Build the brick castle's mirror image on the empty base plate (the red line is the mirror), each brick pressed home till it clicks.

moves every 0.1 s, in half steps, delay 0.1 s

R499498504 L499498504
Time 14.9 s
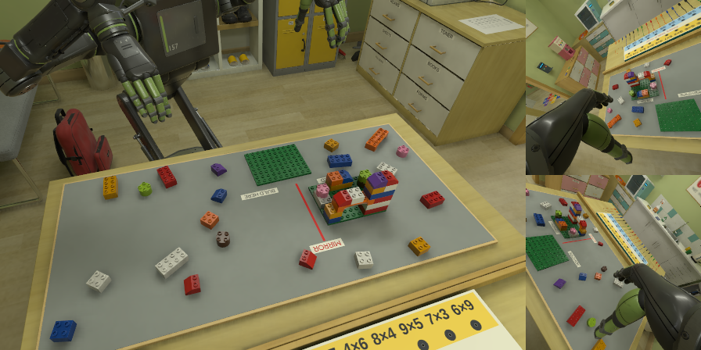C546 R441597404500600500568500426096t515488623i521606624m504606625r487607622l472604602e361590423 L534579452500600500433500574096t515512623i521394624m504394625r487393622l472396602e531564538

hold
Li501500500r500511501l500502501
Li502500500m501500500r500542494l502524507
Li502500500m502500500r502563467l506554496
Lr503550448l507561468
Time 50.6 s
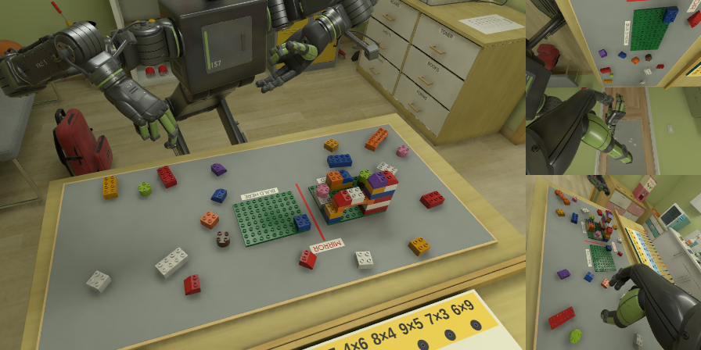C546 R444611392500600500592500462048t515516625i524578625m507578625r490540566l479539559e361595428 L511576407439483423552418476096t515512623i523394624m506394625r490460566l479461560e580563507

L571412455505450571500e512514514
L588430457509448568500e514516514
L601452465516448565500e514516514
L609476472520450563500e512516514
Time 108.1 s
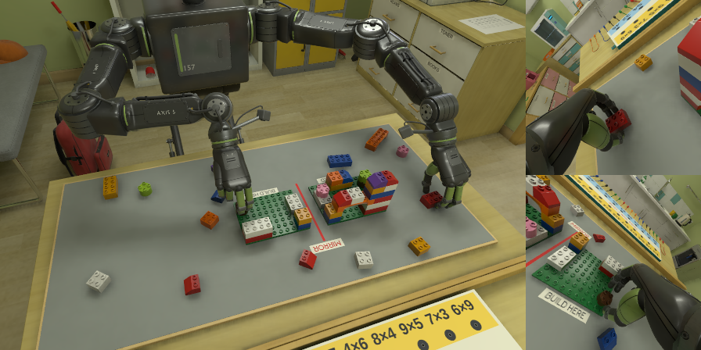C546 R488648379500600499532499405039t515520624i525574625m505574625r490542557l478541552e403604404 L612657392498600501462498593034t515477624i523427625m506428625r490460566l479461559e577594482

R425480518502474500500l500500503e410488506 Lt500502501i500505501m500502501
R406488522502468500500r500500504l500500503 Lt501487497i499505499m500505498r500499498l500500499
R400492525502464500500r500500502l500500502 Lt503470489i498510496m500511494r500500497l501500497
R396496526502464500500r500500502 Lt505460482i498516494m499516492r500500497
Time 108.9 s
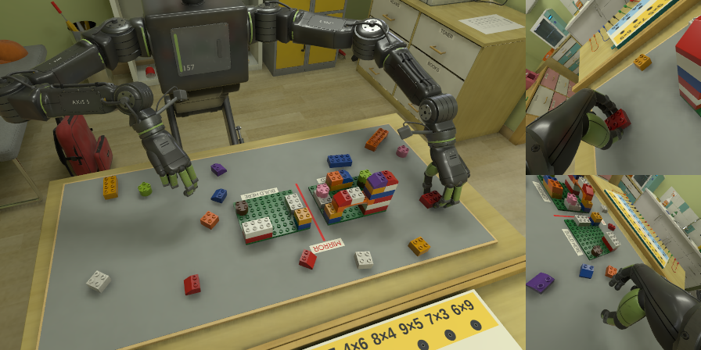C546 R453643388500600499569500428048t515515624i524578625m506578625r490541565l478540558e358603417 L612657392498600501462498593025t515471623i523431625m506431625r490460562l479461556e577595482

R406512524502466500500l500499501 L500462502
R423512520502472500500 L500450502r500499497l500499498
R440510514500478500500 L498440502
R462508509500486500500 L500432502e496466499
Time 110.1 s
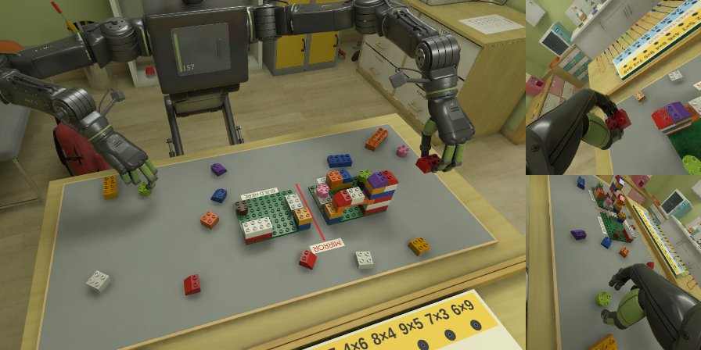C546 R425648395500600500590500456048t515515624i524578625m506578625r490540566l478539560e336601438 L597621387499600501463499593025t515472624i524431625m507431625r490457556l478459551e574576483

L381494472
L383506472500504500500
L381514472500504500500
L381526472e464488455
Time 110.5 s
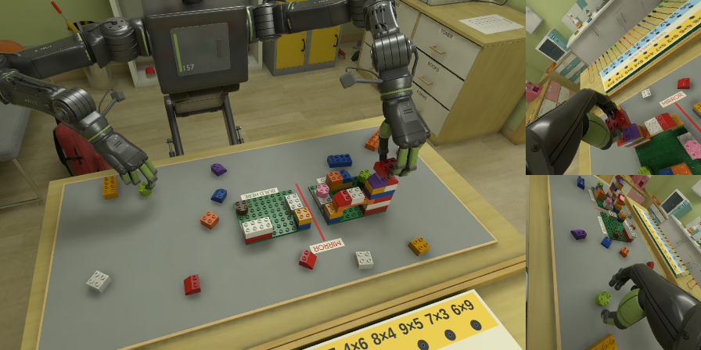C546 R425648395500600500590500456048t515515624i524578625m506578625r490540566l478539560e336601438 L571619381499600501465499594025t515472624i524431625m507431625r490457556l478459551e569571478

L380532474500504502500e458490450
L380536474e455496448
L382542474498502502500e449504443
L382544474498504502500e443508442
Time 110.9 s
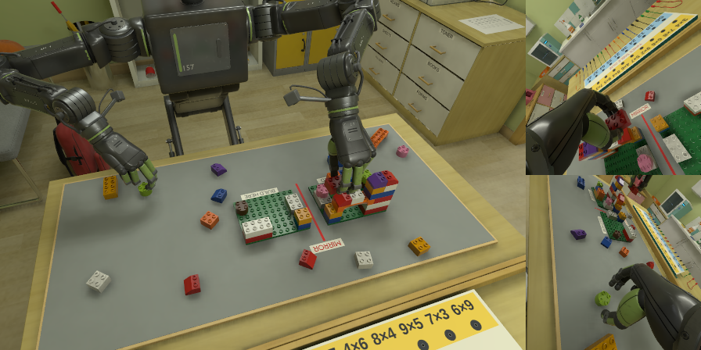C546 R425648394500600500590500456048t515515624i524578625m506578625r490540566l478539560e336601438 L541626373499600501467499594025t515472624i524431625m507431625r490457556l478459551e561569467

L382544474e435510441
L384540475500502500500
L392538478500502500500
L412532482
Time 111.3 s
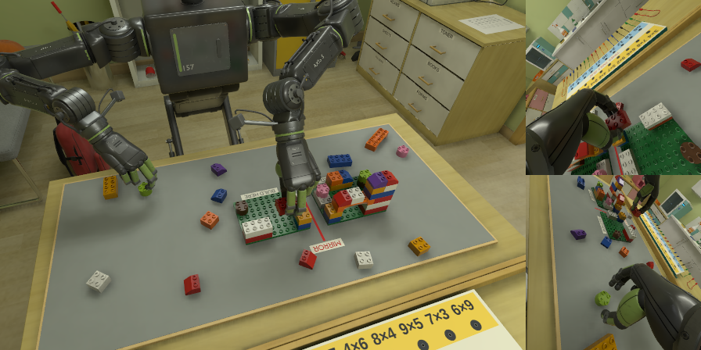C546 R425648394500600500590500456048t515515624i524578625m506578625r490540566l478539560e336601438 L519635368500600501468499595025t515472624i524431625m507431625r490457556l478459551e546571454

L433524487498502502500
L459516492
L480510499
L494502501e488496496
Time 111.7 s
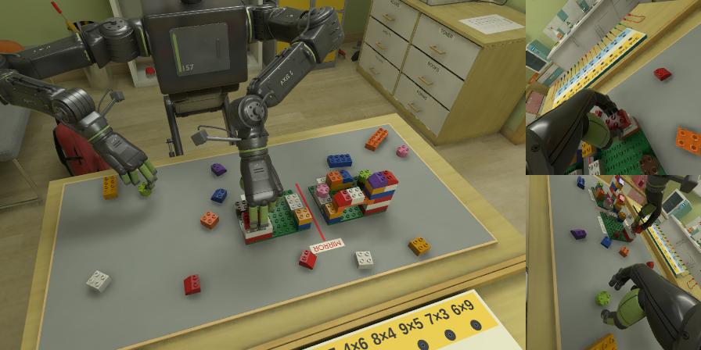C546 R425648394500600500590500456048t515515624i524578625m506578625r490540566l478539560e336601438 L500642363500600500470500595025t515472624i524431625m507431625r490457556l478459551e536576447

hold
hold
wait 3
R502498502
R504498503 L504498503
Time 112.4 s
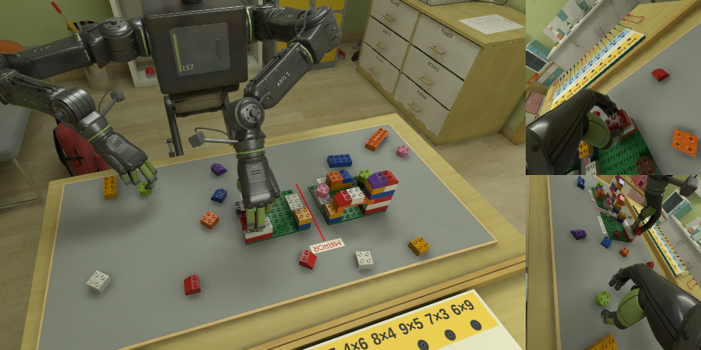C546 R425648394500600500590500456048t515515624i524578625m506578625r490540566l478539560e336601438 L499643363500600500470500595025t515472624i524431625m507431625r490457556l478459551e535575446

hold
L503498504
hold
L502496502500500498500
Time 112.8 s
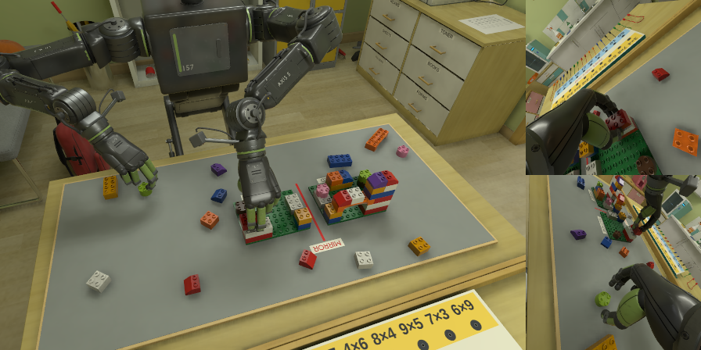C546 R425648394500600500590500456048t515515624i524578625m506578625r490540566l478539560e336602437 L500643363499600500470500595025t515472624i524431625m507431625r490457556l478459551e535575447

hold
hold
hold
Lt506462482m498521490
hold
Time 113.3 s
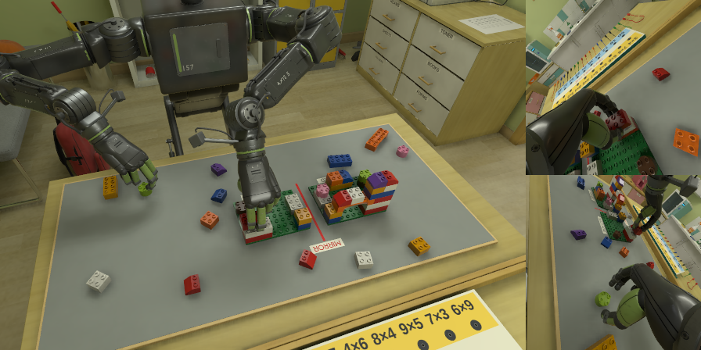C546 R425648394500600500590500456048t515515624i524578625m506578625r490540566l478539560e336602437 L500643363500600500470500595025t515472624i524431625m507431625r490457556l478459551e535575446

hold
hold
hold
hold
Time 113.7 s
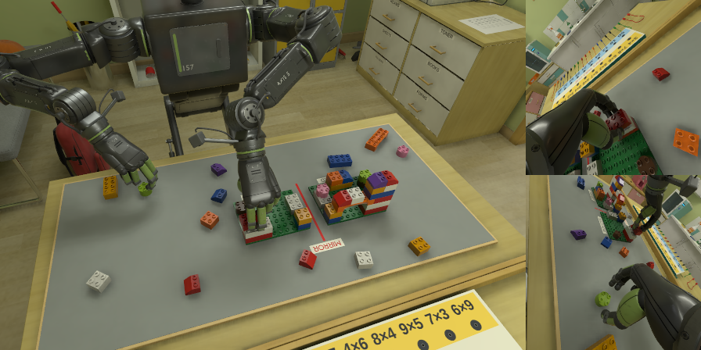C546 R425648394500600500590500456048t515515624i524578625m506578625r490540566l478539560e336602437 L500643363500600500470500595025t517472624i523431625m506432625r490457556l478459551e535575446

L504500503500504502500
L508502503500508502500
L510504503498510502500
L506502503
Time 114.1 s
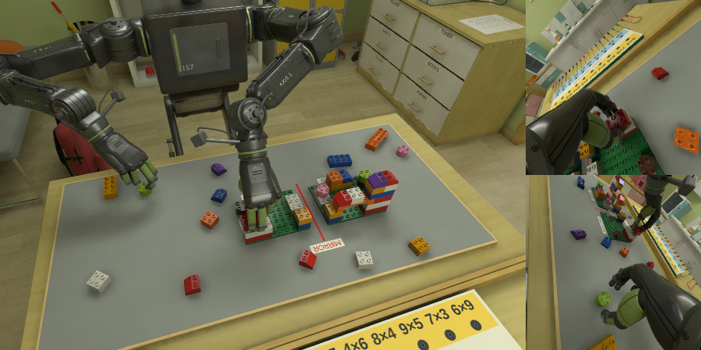C546 R425648394500600500590500456048t515515624i524578625m506578625r490541566l478539560e336602437 L500643363500600500472500596025t517472624i523431625m506432624r490457556l478459551e536575447

L502502502500502500500t503462482m499519491
L500502502
L500502502
L502502502
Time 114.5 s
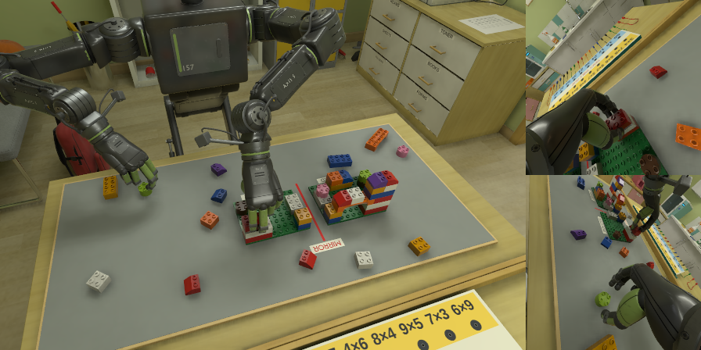C546 R425648394500600500590500456048t515515624i524578625m506578625r490540566l478539560e336602438 L501644363499600500476500597025t517472624i523431625m505433624r490457556l478459551e538576447

L504504503
L504502501
L502502498t502462482m500519492
L498502500
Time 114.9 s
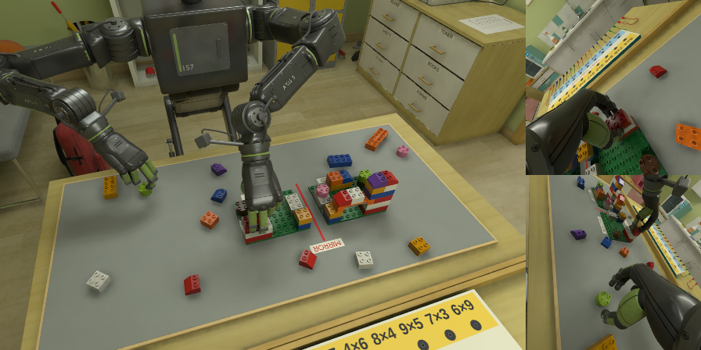C546 R425648395500600500590500456048t515515624i524578625m506578625r490540566l478539560e336601438 L501645363499600500476500597025t517472624i523431625m505433624r490457556l478459551e538577447

L495500505
L497500510
L503500510
L507502505
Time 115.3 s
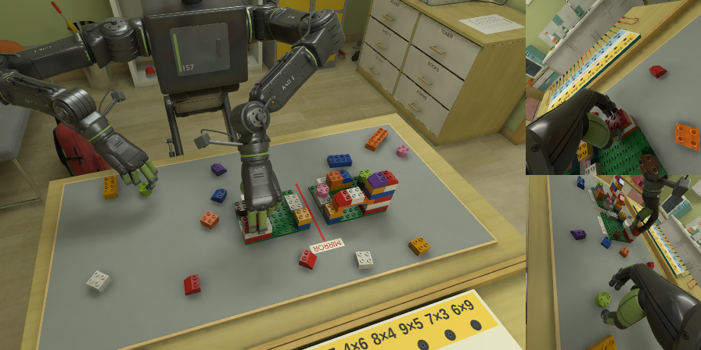C546 R425648394500600500590500456048t515515624i524578625m506578625r490541566l478539560e336602437 L501645363499600500475500597025t516472624i523431625m506432625r490457556l478459551e537577447

L510504501
L506506501
L502510502
L502514502
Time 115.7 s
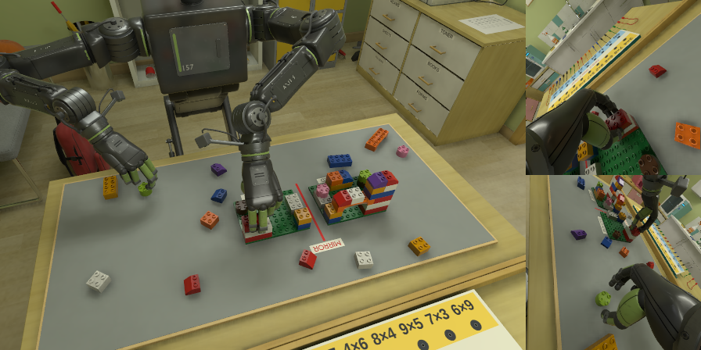C546 R425648395500600500590500456048t515515624i524578625m506578625r490540566l478539560e336602437 L501645363499600500476500597025t516472624i523431625m506432625r490457556l478459551e538577447

L501518504
L501522504t502462483
L501526506
L501526506
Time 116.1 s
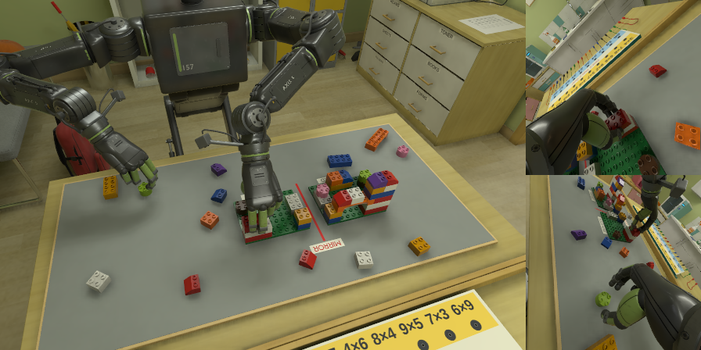C546 R425648395500600500590500456048t515515624i524578625m506578625r490540566l478539560e336602437 L501646363499600499475501597025t516472624i523431625m506432624r490457556l478459551e538578447

L501530506
L501536508t504462482
L502500500502500500500
hold
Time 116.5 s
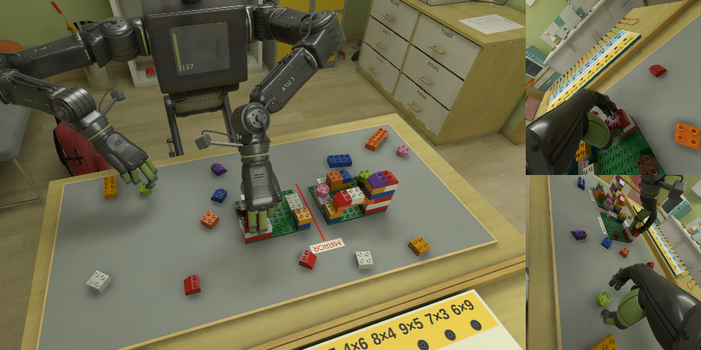C546 R425648395500600500590500456048t515515624i524578625m506578625r490540566l478539560e336602437 L501646363499600498475502597025t516471624i523431625m506432624r490457556l478459551e538578447

hold
hold
hold
hold
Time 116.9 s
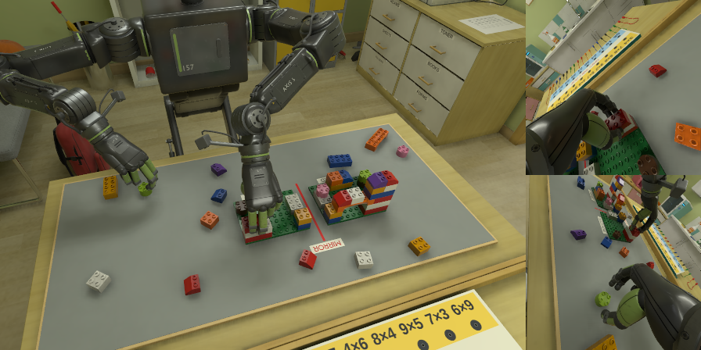C546 R425648394500600500590500456048t515515624i524578625m506578625r490540566l478539560e336602437 L501646363499600499475500597025t516472624i523431625m506432625r490457556l478459551e538578447

L502498502
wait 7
R502506502 Lt502470488i499515496m500515495
R503514504t500501500 Lt501489497i500505499m500505498
R503520504498502500500t501507500i500497500m500497500r500500499l500500499 L502498502t500501500i500499500m500499500
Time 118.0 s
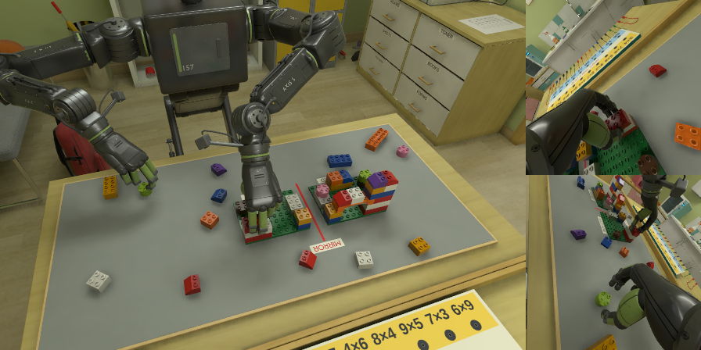C546 R425648394500600500590500456048t515515624i524578625m506578625r490540566l478539560e336602437 L501646363499600499475500597025t516472624i523431625m506432625r490457556l478459551e538578447

R503524504t500503500r500499500l501500500 L502496502t500503500i499497500m499497500
R502522502t501508499i500496499m500496499r500500499l500500499 L502488502t500504500i499495500m500495500
R502518502t500501500i500497500m500497500r500500501l501500500 L502478502t499505500i500497500m500497500r500501502l500501501
R502510502t500506500i500497500m500497500r500500499 L502472502t499510500i500492500m500492500r500502504l500500503
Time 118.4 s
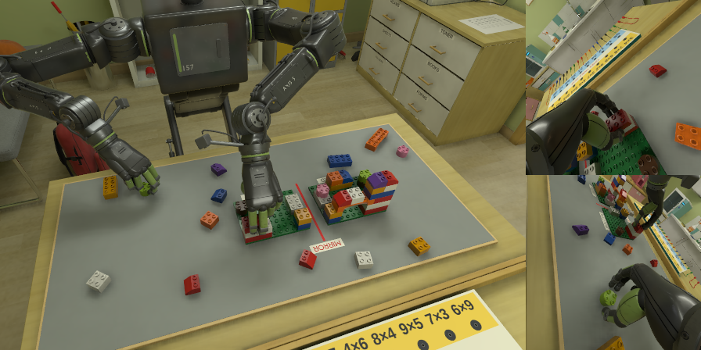C546 R426653395500600499589500455041t515520624i524576625m506576625r490540566l479539559e336603438 L501646363499600500475500597031t516475624i523428625m506429625r490457556l478459551e538577447

R500506502t500501501i500497501m500497501r500500501l500500501 L503468504502500500500i501496500m500495500r500501503l500501503
Rt500509500i500489500m500489500 L512468514502498500500r500502506l501502506
Rt500509500i500488500m500488500 L525470524500496500500r500501505
Rt500507499i500497499m500497499r500500499l500500499 L545476542500492500500r500500504l501501504
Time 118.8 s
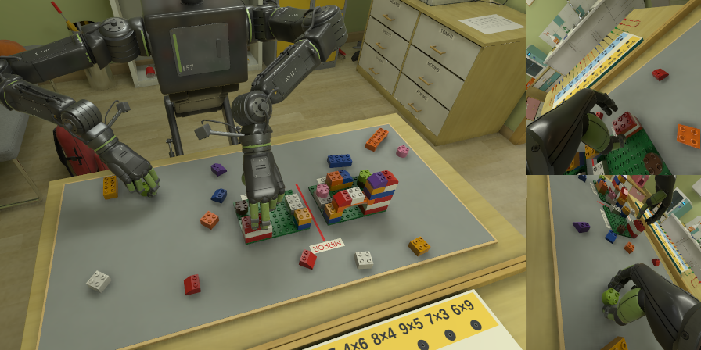C546 R425656395500600499589500455029t515525624i524570626m506570625r490540566l479539560e336603438 L502639364499600500475500597047t515484624i524422625m506422625r490459560l478460555e540575449

Rt501517495i499495498m500496497r500500497l501500497 L563480559500488500500r500500502e554470546
Rt503527490i498491496m499491495 L577488573500484500500r500500502l500500501e563470557
R502496502i498488496m499489495r500500497l501501497 L584492580500482500500e568480564
R502492502t502525491i498485495m499485494r500500497l501500497 L588498582500482500500e569488570
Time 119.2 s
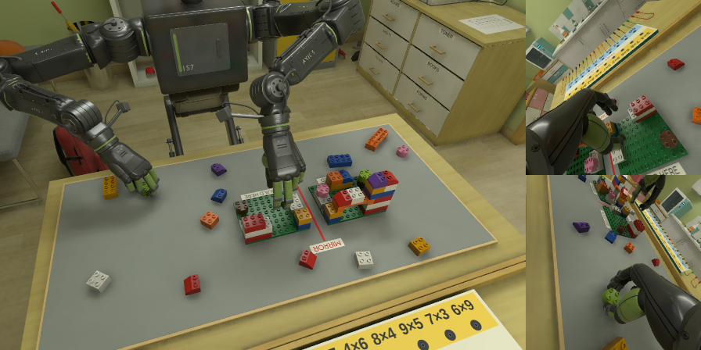C546 R426656395500600499589500455025t515528624i524568625m506568625r490540565l479539558e336603438 L512635374499600500468500595048t515485624i524422625m506422625r490459564l479461559e551569459

R504488503t502524492i498484496r500500497l501500498 L588504582502484498500r500500501e565494573
R514480498500496502500i498485496m500486495r500500497l500500498 L588506582502484498500e560500577
R529474494500490502500 L588508582500482500500e558508580
R552472489500482500500t502526491r500500497l500500498 L590510583502482500500e555516584
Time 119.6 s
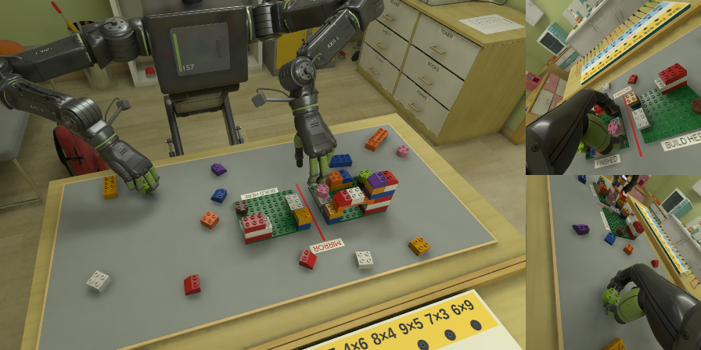C546 R427654395499600499590500456024t515528624i524567625m505567625r491540561l479539555e337603436 L533636395500600500454500589048t515485624i524422625m506422625r490459566l479461559e566567475

R573474483500474500500 L590512583502482500500e555534588
R590476478500468500500r499501498l500501498 L590514583500482498500e552548594
R598476477500466500500 L590516583500482498500
R600478477500466500500 L590516583502482498500e535556600
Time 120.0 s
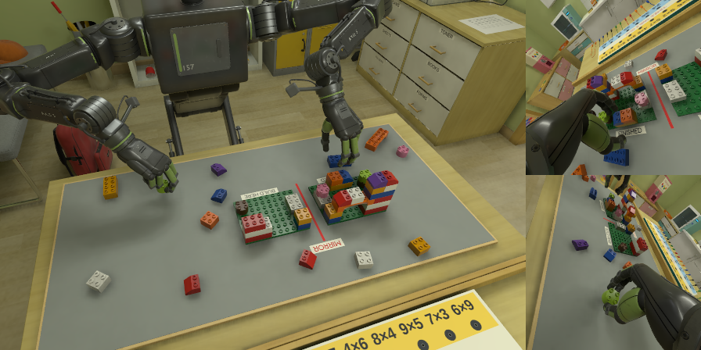C546 R442648390499600499597500474024t515528624i524567625m506567625r490540558l479539552e349605423 L552639413500600500443500582048t515485624i524422625m506422625r490459566l479461559e579574496

R600482475500466500500r500501499l500501499 L588516584502482498500e526558604
R600486475500466500500 L588516584502482498500
R598490477500466498500 L588514584500482498500
R594496476500466498500r500501499l500501500e611498466 L586514580500482498500
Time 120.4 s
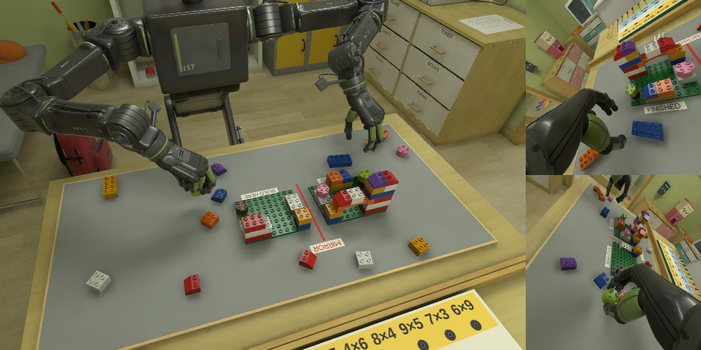C546 R464645385499600500600501500024t515528624i524567625m506567625r490541557l478541551e372606409 L571643431500600500432500573048t515485624i524422625m506422625r490459566l479461559e584587519

R588500477498468500500 L579512575502484500500
R573504481498474500500 L566510563502486500500
R556508485500480498500 L550506551500490498500
R534508490500488498500 L528502532500494498500
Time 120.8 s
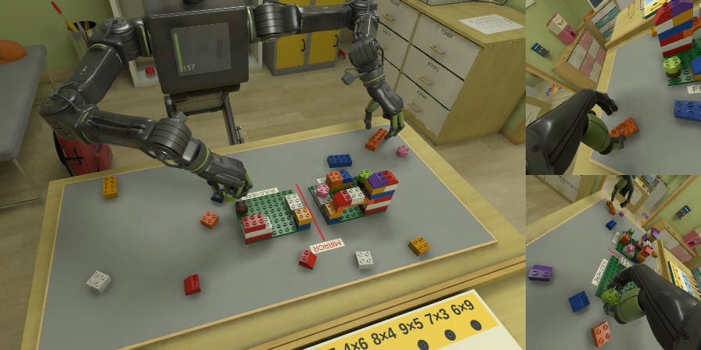C546 R484645380499600500597501524024t515528624i524567625m506567625r490542556l478542551e396606404 L588647447499600500424499565048t515485624i524422625m506422625r490459566l479461559e582599538

R515506496498494498500 L512500516500496498500
R502502498 L503498506
R498500500
hold
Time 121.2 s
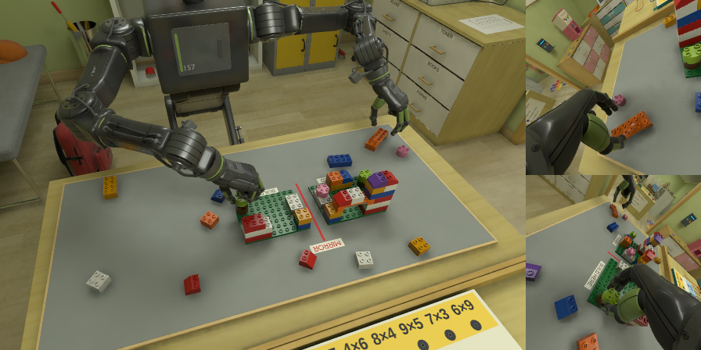C546 R489646378500600500595500530024t515528624i524567625m506567625r490542556l478542551e403607404 L592647451500600500422500562048t515485624i524422625m506422625r490459566l479461559e581602543

hold
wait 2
R494498499 L494496499
hold
L496498499
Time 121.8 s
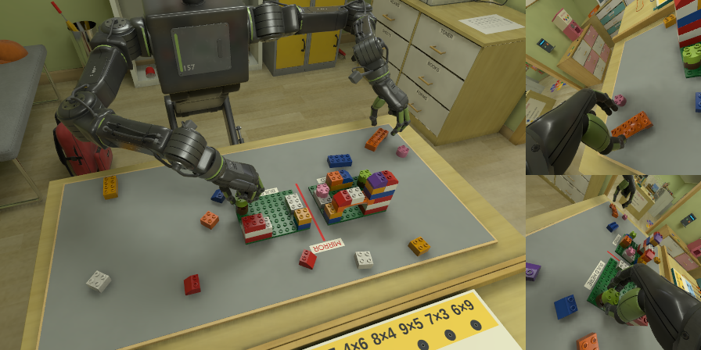C546 R489647378500600500595500530024t515528624i524567625m506567625r490542556l478542551e403607404 L592647451500600500422500562048t515485624i524422625m506422625r490459566l479461559e581602542

hold
hold
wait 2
Rm500488496r500501499
hold
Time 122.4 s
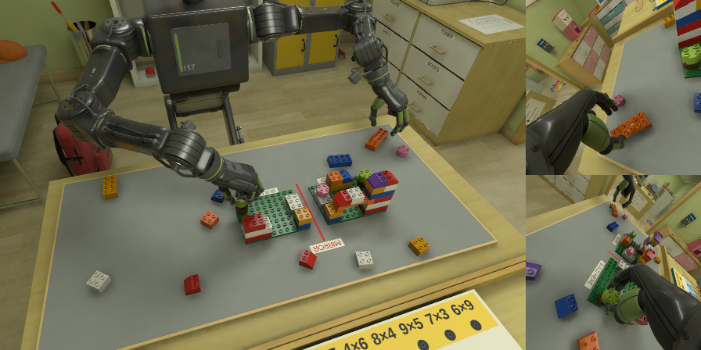C546 R489647378500600500595500530024t515528624i524567625m506567625r490542556l478542551e403607404 L592648451500600500422500562048t515485624i524422625m506422625r490459566l479461559e581601542

hold
R498498502
R497500504500502500500
R497504504
R498504502502502498500
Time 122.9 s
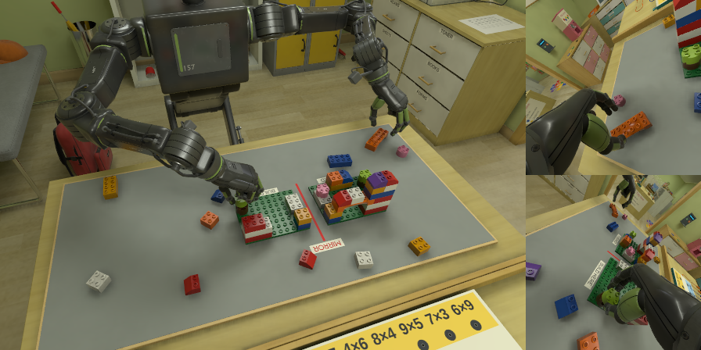C546 R489647378500600500595500530024t515528624i524567625m506567625r490543556l478542551e402607404 L592648451500600500422500562048t515485624i524422625m506422625r490459566l479461559e581601542

R498504502
R498504502
R500504502
R502502502
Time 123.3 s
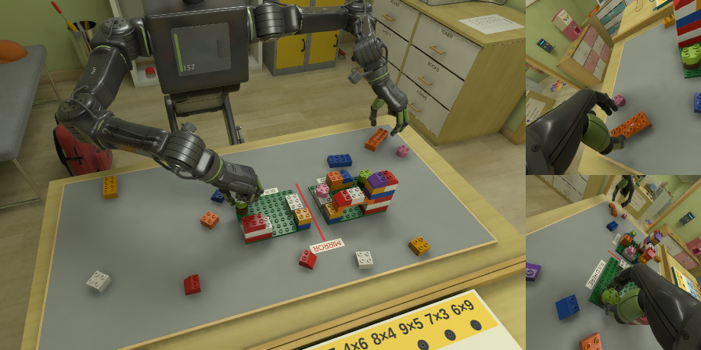C546 R489648378501600501596499529024t515528624i524567625m506567625r490543556l478542551e402608404 L592648451500600500422500562048t515485624i524422625m506422625r490459566l479461559e581601542

hold
R498498498
R495498495
R490498499
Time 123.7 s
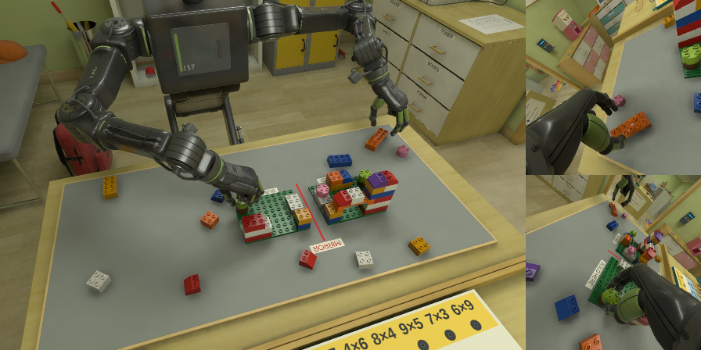C546 R489649378501600501596499528024t515528624i524567625m506567625r490543556l478542551e403608404 L592647451500600500422500562048t515485624i524422625m506422625r490459566l479461559e581601542

R491498505
R497498510
R501502508
R502504502
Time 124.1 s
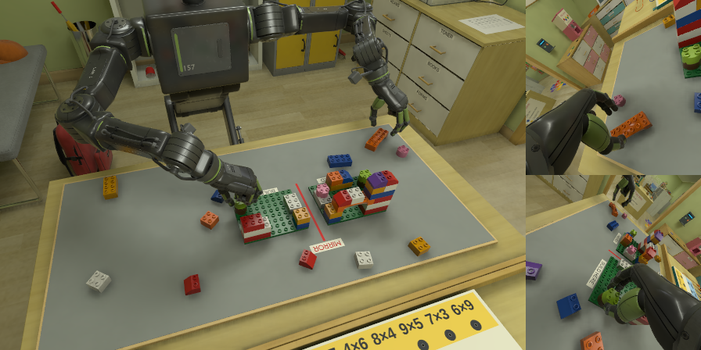C546 R489649379501600501596499528024t515528624i524567625m506567625r490543556l478542551e401609404 L592648451500600500422500562048t515485624i524422625m506422625r490459566l479461559e581601542

R500508500
R500512502
R498516502
R498520502
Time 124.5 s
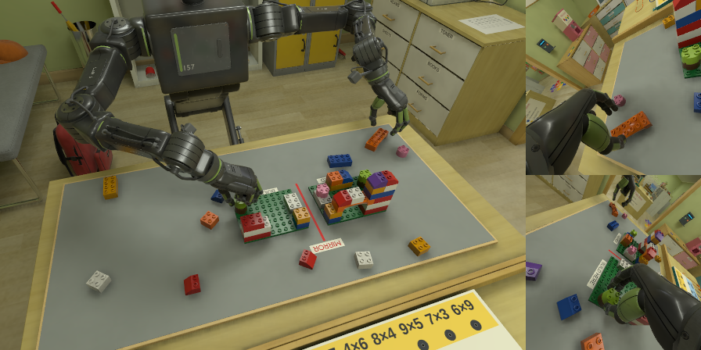C546 R489649379501600500596499528024t515528624i524567625m506567625r490543556l478542551e402609404 L592647451500600500422500562048t515485624i524422625m506422625r490459566l479461559e581601542

R497520504
R497524504500500502500
R498500500500500500500
R500498500
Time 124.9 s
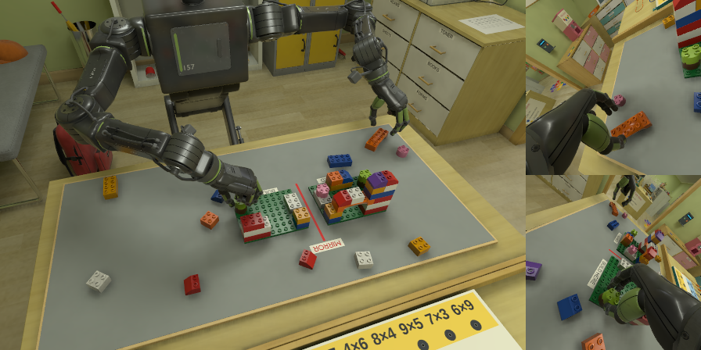C546 R489650379501600500596499528023t515528624i524567625m506567625r490543556l478542551e401610404 L592647451500600500422500562048t515485624i524422625m506422625r490459566l479461559e581601542

hold
hold
hold
hold
R498498502
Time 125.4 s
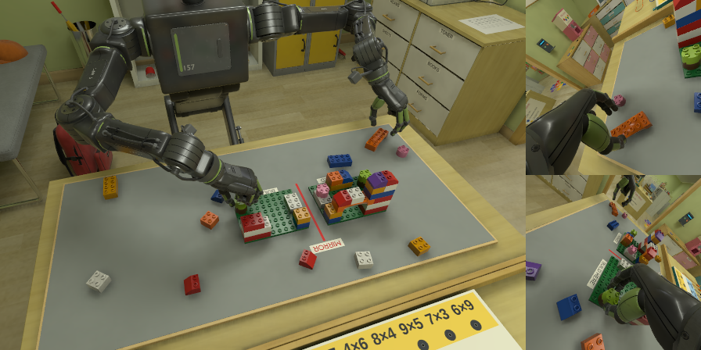C546 R489650379501600500596499528024t515528624i524567625m506567625r490543556l478542551e401610404 L592648451500600500422500562048t515485624i524422625m506422625r490459566l479461559e581601542

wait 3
Rt502525491i498487496m500488495
Rt501512497i499494499m500494498 L492498501500500502500
Rt500499500i500501500m500501500 L488498500501500504500
R498498500t500498500i500502500m500502500 L486502500
R498496500500500502500t500496500i500504500m500504500 L488508500502500502500t500499500
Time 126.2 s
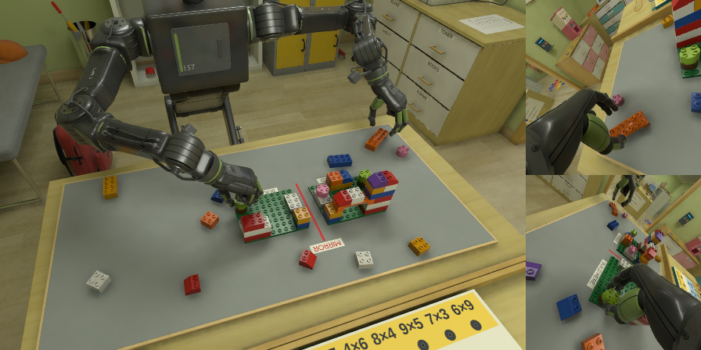C546 R489650379501600500596499528026t515527624i524568626m506568625r490543556l478542551e401610404 L591648451499600501422498562048t515485624i524422625m506422625r490459566l479461559e581601542

R498486500t500492500i500508500m500508500r500498502l500499502 L492522503502502502500t500493500i499504500m500503500r500500499
R498474500t500496500i500503500m500503500r500498504l501498503 L496530501t500496500i500503500r500501500
R498468502t500492500i500506500m500507500l500499502 L496530501t500489499i499505499m500505499r500500499
R496466501m501504500r500499506l501498503 L496524501t500498500i500503500m500503500r500500501
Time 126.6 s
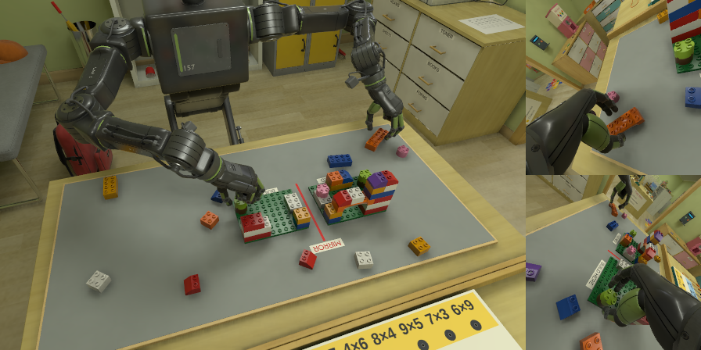C546 R489648379500600500596500528037t515521624i524574626m506574625r490542557l478541552e402608404 L589651451497600502422497563043t515482624i523424625m506424625r490459566l479461559e581601542

R483470504l501498503 L496516501t500492499i500505499m500504499r500500499
R465474507r500500504l501498503 L498508502t499499501i501503501m500503501r500500501
R438480512r500500502l500500502 Lt499492501i500511501m500511501
R415486517500498500500r500500502l500500502 Lt500504501i500502501
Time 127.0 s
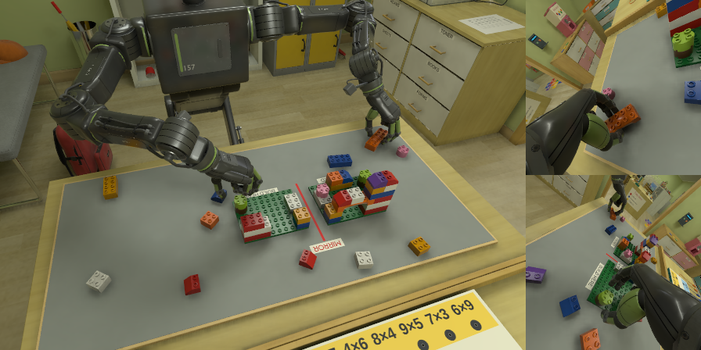C546 R485641379500600500596500528048t515516624i524578625m506578625r490540563l479538556e398606404 L589657451497600502422497563030t515474624i524429625m506429624r490460565l479461559e581601541

R396494521r500500502e403502517 Lt501493498i499503498m500502498r500500499
R386498523l500500502e394498526 Lt503474491i498508496m500507495r500500497l500499498
R382502525 Lt504460483i498516494m500512493l501500497
R382508525l500501501 Lt504462483i498519494m499516493r500500497l501499497
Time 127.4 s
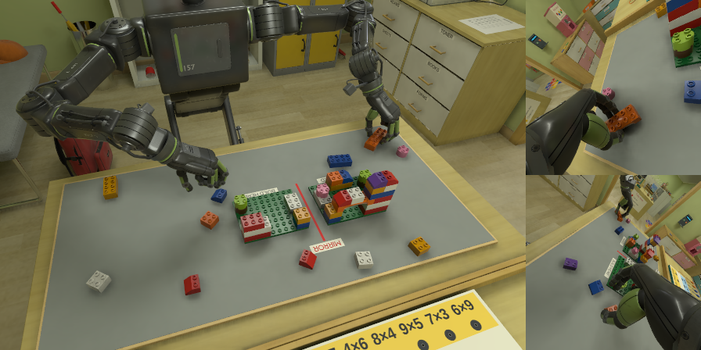C546 R464639383500600499596500529048t515515624i524578625m507578625r490540566l479538559e377606408 L589657451497600502422497563027t516474624i523431625m506432625r490460565l478461559e581601541

R382510525502498500500 L500492500t504463483i498522493m499519492r500500497l501499498
R382512523 L496486497r500500497l501499498
R382514523 L487474488500502500500r500500497l500500498
R382514525e418490570 L477464477500504500500r500500497l500500498
